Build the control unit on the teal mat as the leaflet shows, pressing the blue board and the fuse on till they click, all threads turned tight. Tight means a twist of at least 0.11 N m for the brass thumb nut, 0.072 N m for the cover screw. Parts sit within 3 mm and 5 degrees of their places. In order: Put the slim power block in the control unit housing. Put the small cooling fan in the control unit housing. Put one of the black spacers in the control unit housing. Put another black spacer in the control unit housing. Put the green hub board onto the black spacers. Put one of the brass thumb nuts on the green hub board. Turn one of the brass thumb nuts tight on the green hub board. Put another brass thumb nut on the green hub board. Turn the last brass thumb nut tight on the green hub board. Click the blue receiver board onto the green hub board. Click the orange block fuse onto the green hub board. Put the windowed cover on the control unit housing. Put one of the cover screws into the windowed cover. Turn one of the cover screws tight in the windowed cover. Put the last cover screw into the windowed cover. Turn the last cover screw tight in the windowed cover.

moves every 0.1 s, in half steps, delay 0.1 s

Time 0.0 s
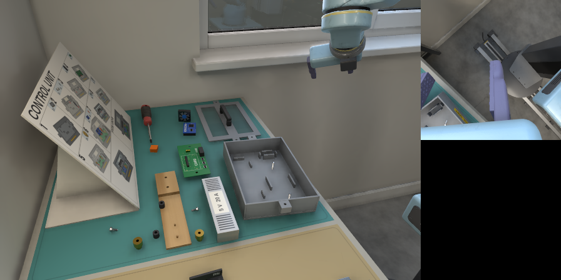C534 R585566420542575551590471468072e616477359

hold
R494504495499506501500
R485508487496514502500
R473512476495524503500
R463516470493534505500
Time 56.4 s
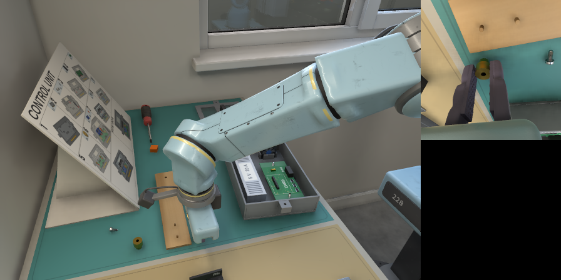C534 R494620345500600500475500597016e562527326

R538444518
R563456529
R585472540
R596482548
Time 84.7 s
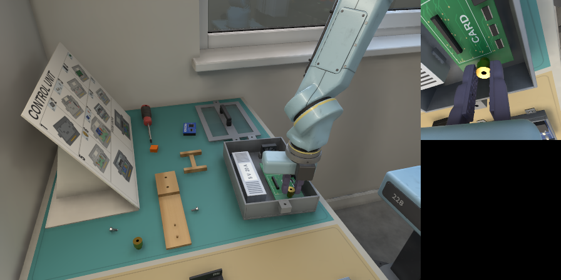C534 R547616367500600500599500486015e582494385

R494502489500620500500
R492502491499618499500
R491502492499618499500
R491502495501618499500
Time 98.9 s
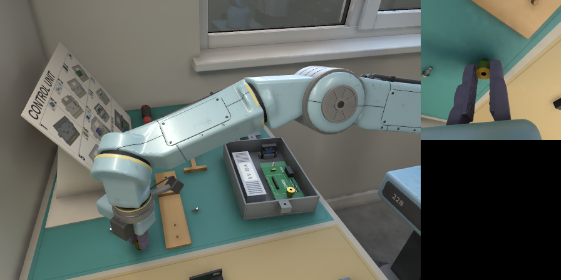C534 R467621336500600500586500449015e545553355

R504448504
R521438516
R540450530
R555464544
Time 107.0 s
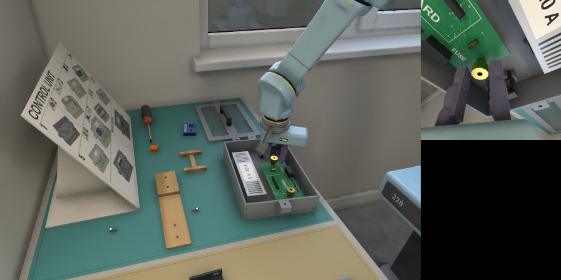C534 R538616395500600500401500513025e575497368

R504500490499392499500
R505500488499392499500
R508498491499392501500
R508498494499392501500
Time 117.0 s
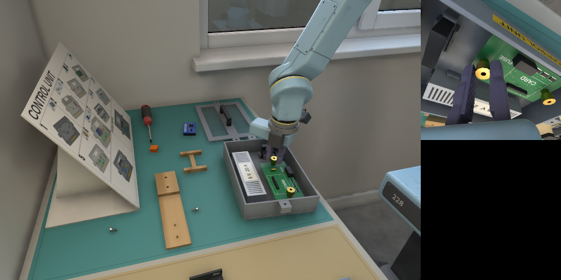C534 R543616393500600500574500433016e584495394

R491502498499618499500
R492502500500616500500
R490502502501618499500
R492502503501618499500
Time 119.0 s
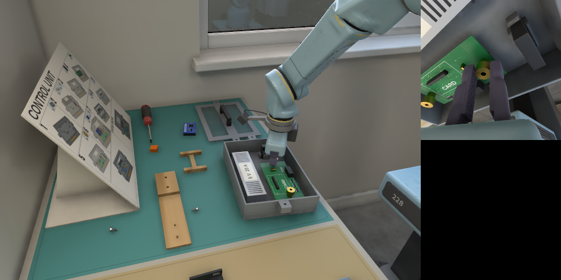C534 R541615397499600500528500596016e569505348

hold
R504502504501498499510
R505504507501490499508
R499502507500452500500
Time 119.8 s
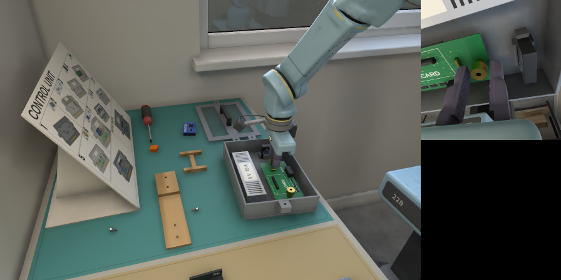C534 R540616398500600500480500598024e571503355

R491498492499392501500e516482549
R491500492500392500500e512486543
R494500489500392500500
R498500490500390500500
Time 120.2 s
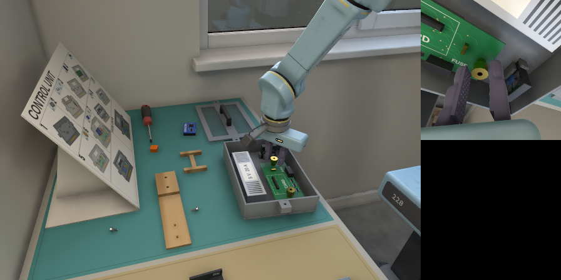C534 R538616396500600500415500553024e574498365

R499500489500390500500
R502500489500390500500
R504500490500392500500
R505498491500392500500
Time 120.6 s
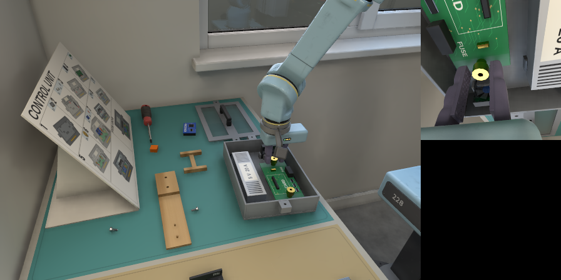C534 R538616394500600500404500473024e577496373

R505500491500392500500
R508500494500392500500
R512500495500390500500
R513500498500392500500
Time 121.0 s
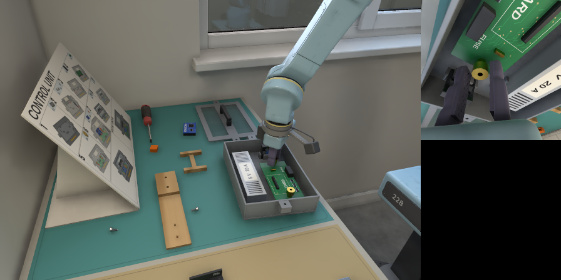C534 R539616392500600500455500411024e579495381

R511500499500392500500
R509500502500392500500
R510500504499392501500
R509500505497392500500
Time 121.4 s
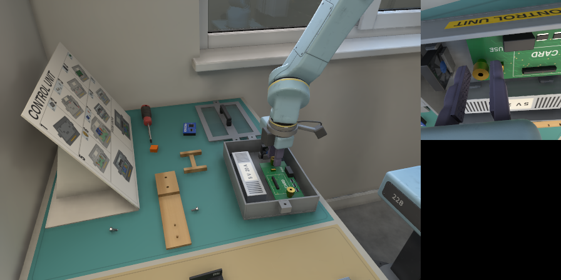C534 R542616392500600501534501406024e582495388

R509500508500394500500
R505500510500390500500
R503500511500390500500
R501500511499392501500
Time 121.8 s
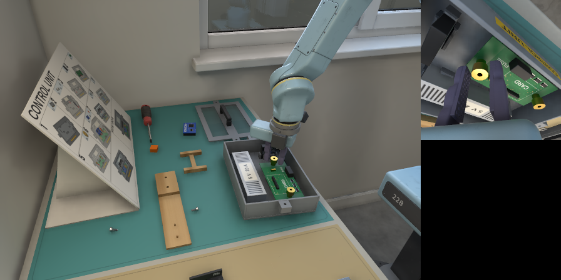C534 R544616393500600500588500452024e585495398

R501498511499394501500
R498500511499392501500
R495500509500398500496
R493500502500436500500
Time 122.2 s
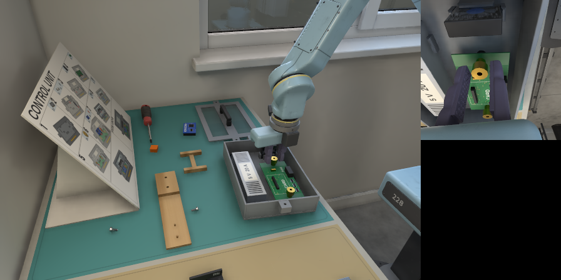C534 R544616396500600500591500541024e588498407

R494500498500478500478
hold
R499500499
hold
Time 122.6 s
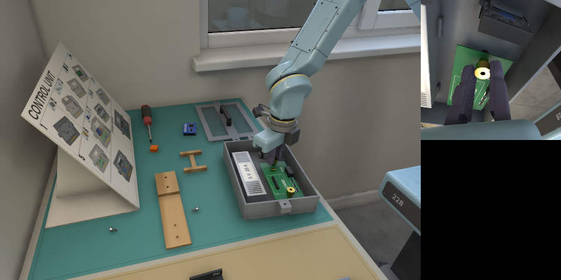C534 R543616396500600500576500565017e588499410

hold
hold
R500500500500508500500
R501500499500546500500
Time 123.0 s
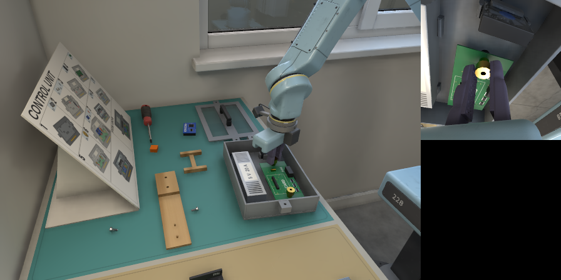C534 R542616396500600500576500565016e588499410

R502500494500590500500
R501500493500612500500
R501500493500616500500
R498502493501616499500
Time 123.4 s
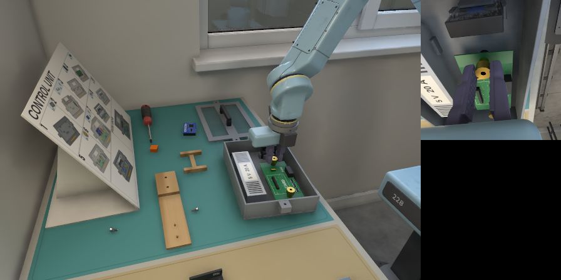C534 R543616395500600500597500525016e587497404

R498502493501616499500
R495502493501618499500
R494502495500618497500
R493502496500618497500
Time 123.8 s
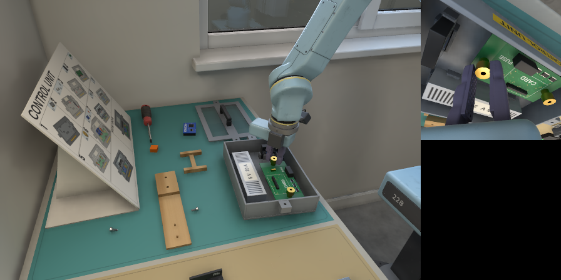C534 R542616393500600500574500433016e584495394

R493502499501618499500
R492502500500618500500
R493502502500616500500
R493502505501616499500
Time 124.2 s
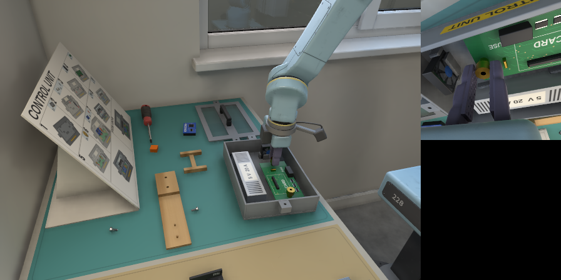C534 R541616393500600500506500400016e581495385

R495502506500620497500e487506467
R496502507500618497500e487506470
R498502509501616499500
R499502510501616499500
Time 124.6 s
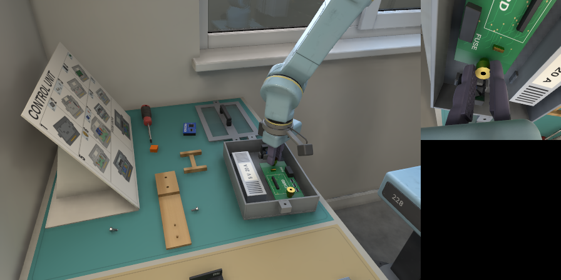C534 R539616393500600500426500433016e578495377

R502504510501616499500
R502504510501618499500
R505504510500616497500
R506504508499618499500
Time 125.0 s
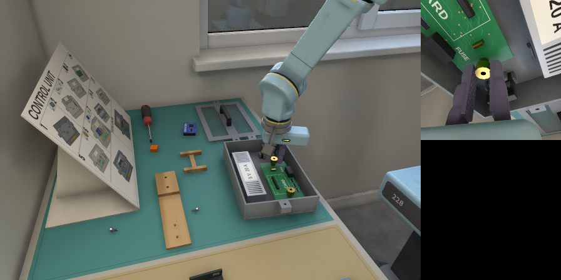C534 R539616395499600500401499514016e575497368

R507504507501618499500
R509504505501618499500
R510504504501618499500
R510504504500616500500e485522454
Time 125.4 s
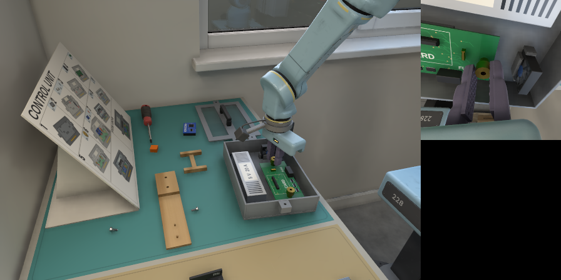C534 R540616396500600500448500586016e572501358

R510504501501612499500e486524455
R507504501501574499500e491518468
R503504500500528500500
hold
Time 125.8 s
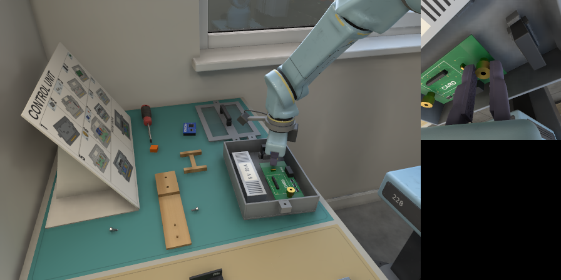C534 R541616396500600500531500595016e570505349

hold
R503504505500498500510
R503504508500490500508
R498502506500452500500
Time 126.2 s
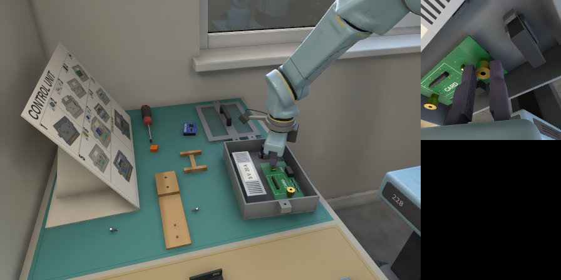C534 R542616397499600500534500594020e570505349

R492500500500412500500
R490500499500394500500
R491500498500390500500
R491500495499392499500
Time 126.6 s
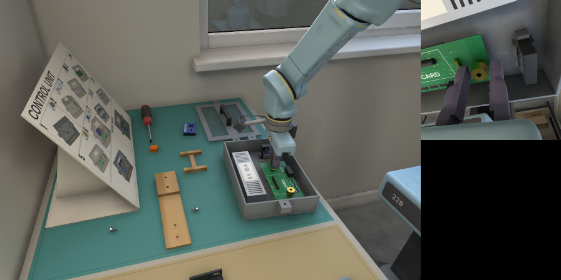C534 R540616398499600500480500598024e571502356

R490498494499392499500
R491500492500392500500
R495500490500392500500
R497500489500390500500
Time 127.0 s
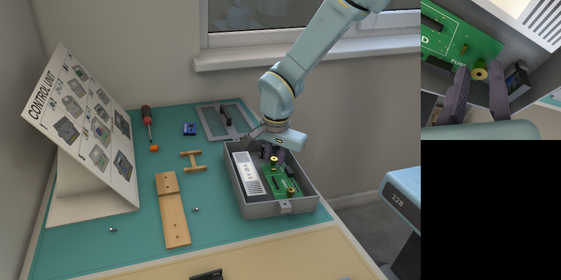C534 R538616396500600500415500553024e574499365

R499500489499392501500
R502500489499392501500
R504500490500390500500
R505500491500392500500
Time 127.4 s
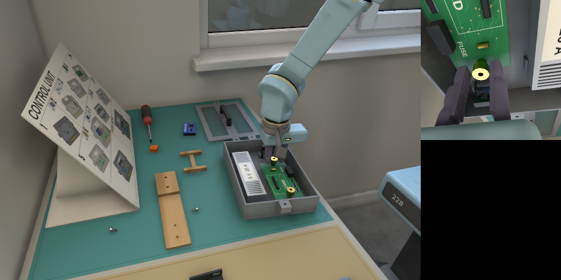C534 R538616394500600500401500483024e577497373

R508498491500390500500
R509498492500392500500
R510500495500392500500
R510502498500392500500
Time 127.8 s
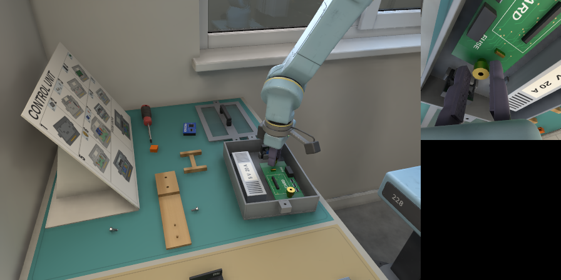C534 R540616392500600500455500411024e579495380

R511500499499390501500
R511500502499392501500
R512500505500392500500
R509500505500392500500
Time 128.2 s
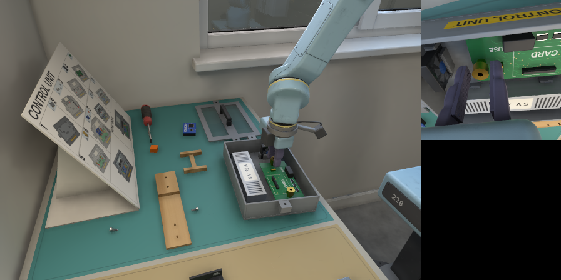C534 R542616392500600500525500403024e582495389

R506500508500392500500
R506500511499392501500
R505500510499392501500
R501498511499390501500
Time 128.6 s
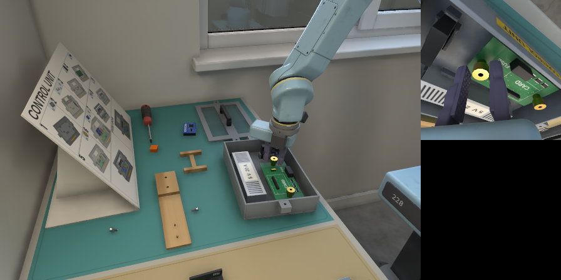C534 R544616394500600500592500461024e585496398

R498500511500392500500
R496500510500390500500
R495500509499400501496
R495500503499436501500e507512531
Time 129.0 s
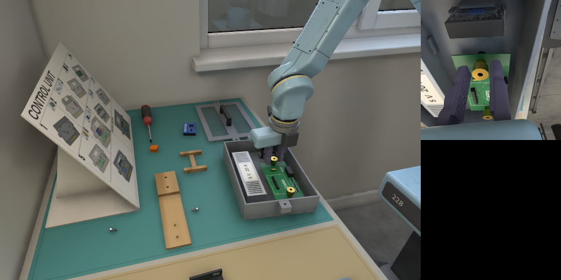C534 R544616396500600500591500541024e588498407

R496500499500476500476
R496500496
hold
hold
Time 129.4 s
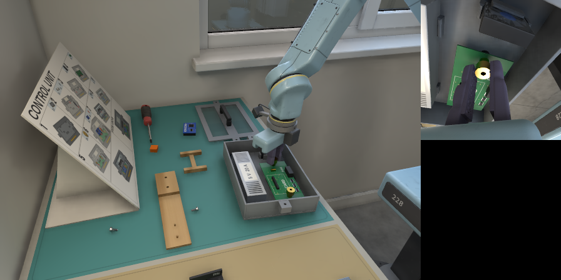C534 R542616396500600500575500566016e589500411

hold
hold
R500500500500508500500
R503500497500544500500
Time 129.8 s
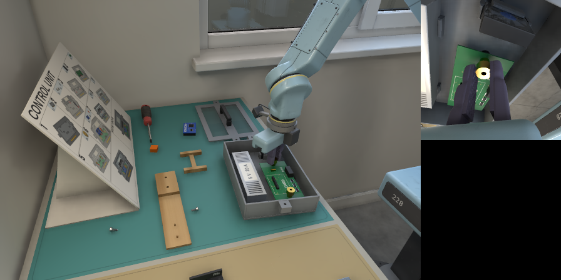C534 R542616396500600500576500565015e588500411

R504500496500582500500
R502500494500600500500
R501500493500602500500
R501502493501604499500
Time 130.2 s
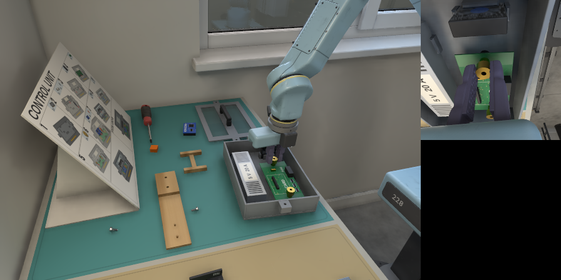C534 R543616395500600500598500520015e587498405

R498502493500604497500
R497502495500604497500
R497502495501602499500
R496502496501602499500
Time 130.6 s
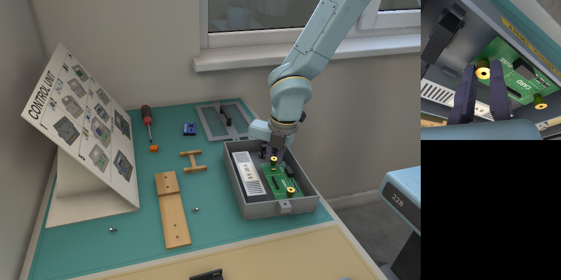C534 R543616394500600500583500445015e585496396

R494502498501602499500
R494502498500602497500
R493502499500602497500
R493502502501602499500
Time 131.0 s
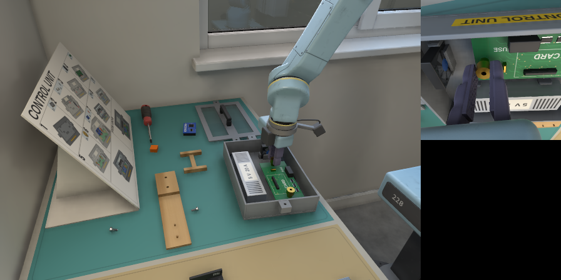C534 R542616393500600500531500405015e582495388

R493502502500598500500
R495502503500584500500
R496502504500566500500
R497502503501558499500
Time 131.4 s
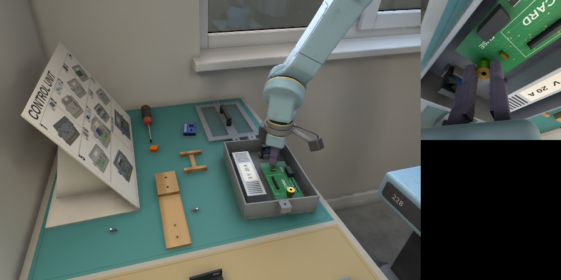C534 R540616393500600500452500412015e580495381

R497502503501556499500
R499502504499554499500e494504492
R499502504499554499500
R499502504500554500500
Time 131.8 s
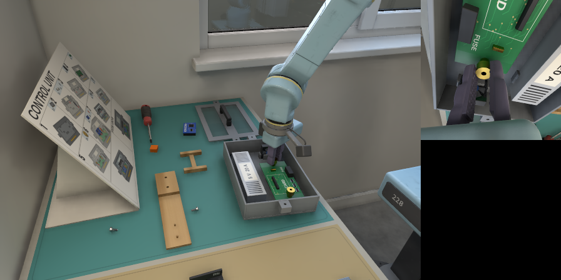C534 R539616393500600500423500436015e578496377

R499502504500550500500
R499502504500532500500
R500502503
hold
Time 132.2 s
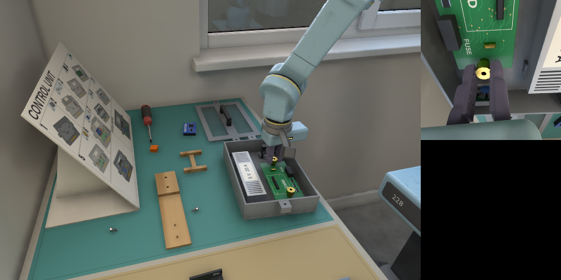C534 R539616394500600500404500471015e577496374

hold
R500502503501512499500
R500502503501522499500
R500502503500516500500
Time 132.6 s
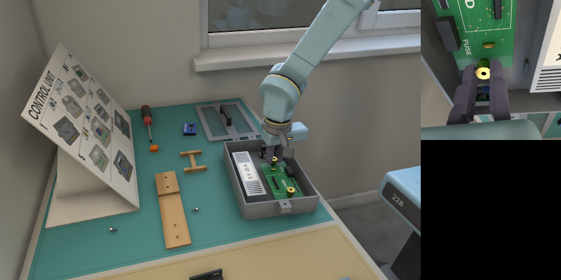C534 R539616394500600500403500475015e577496373

R500502503500506500500
hold
hold
R500500500
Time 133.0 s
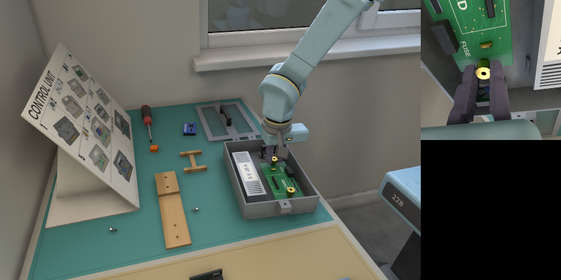C534 R539616394500600500401500483015e577496373

hold
hold
hold
R500500500500500500510
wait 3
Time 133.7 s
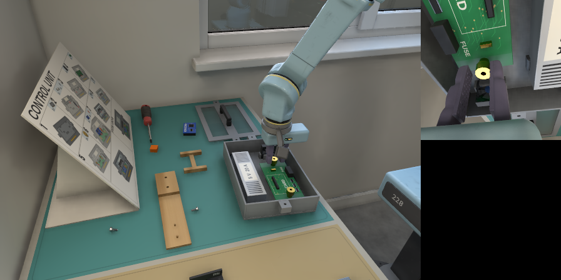C534 R539616394500600500401500483026e577496373

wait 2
R499500501
R496498502500498500500
R496476502500496500500
R495454503499492499500
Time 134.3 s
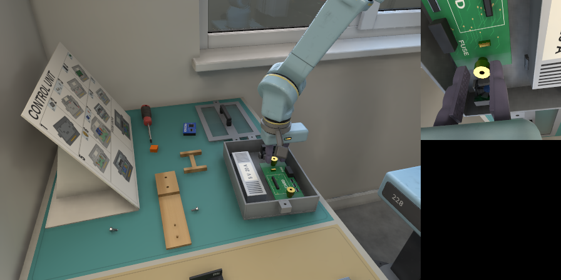C534 R538615394500600500402500482026e577496373

R488452511496478499500
R480468520491464498500
R475484526490452496500
R473494527490448496500
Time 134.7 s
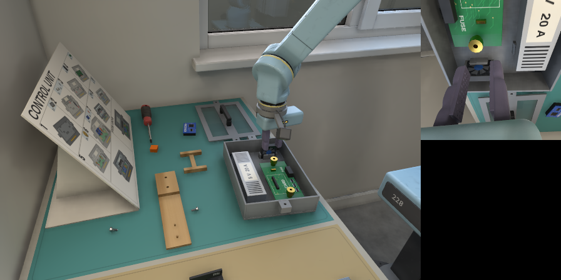C534 R535606397502600496407500463026e581493375

R472500526491446495500
R473502527493448493504
R472504529493446493500
R473504530491446492506
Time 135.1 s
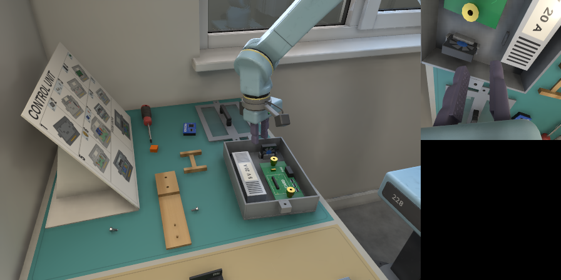C534 R530606402508599492426500433026e578497384

R473502530492446491500
R473502530494446492500
R475504528497446492500
R475504528498448490504
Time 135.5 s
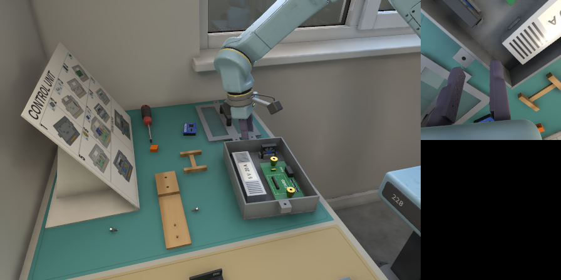C534 R523607410519598492463500407032e573504391

R473502530498448490500
R472502531498446490500
R472502531499446489503
R472504531501446490505
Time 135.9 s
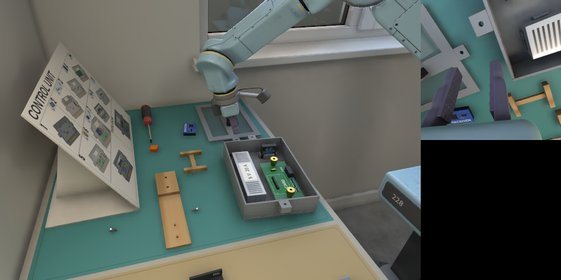C534 R518607416529596501503500400038e567512394

R474504533502446491500
R474502533504446490500
R471502533505448488500
R469502534505448491504
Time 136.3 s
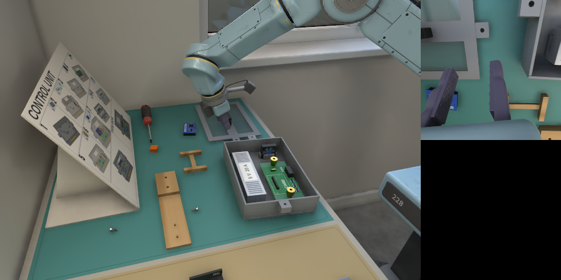C534 R512608424533593515542500409041e562519394

R469502534507446493500
R471502533508446494500
R468504533508446494503
R468502533508446494505
